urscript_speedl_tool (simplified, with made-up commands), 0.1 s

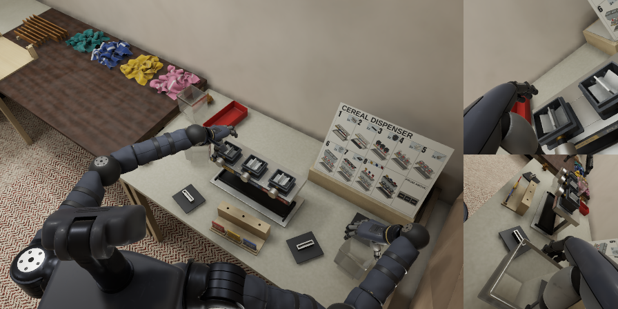R 370 1137 505, 0 100 0, -73 0 69, 96, tips 15 -11 123, 21 100 125, 4 100 125, -12 101 122, -28 106 101. L -80 1090 905, 7 99 9, -59 12 -80, 96, tips 15 20 119, 21 -113 120, 4 -114 121, -13 -115 118, -28 -110 98. Base. Camera 1337, -4 78 62, 100 5 0

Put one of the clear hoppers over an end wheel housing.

right: speedl(in_tool([-0.004, 0.144, -0.172, -0.03, -0.03, 0.60]), a=5)
right: rq_move(38)
right: set_thumb([0.000, 0.000, 0.000])
right: set_index([0.000, 0.000, 0.000])
right: set_middle([0.000, 0.000, 0.000])
right: set_ring([0.000, 0.000, 0.000])
right: set_little([0.000, 0.000, 0.000])
left: speedl(in_tool([0.000, 0.000, 0.000, 0.00, 0.00, 0.00]), a=5)
left: rq_move(0)
left: set_thumb([0.000, 0.000, 0.000])
left: set_index([0.000, 0.000, 0.000])
left: set_middle([0.000, 0.000, 0.000])
left: set_ring([0.000, 0.000, 0.000])
left: set_little([0.000, 0.000, 0.000])
set_base([0.000, 0.000, 0.00])
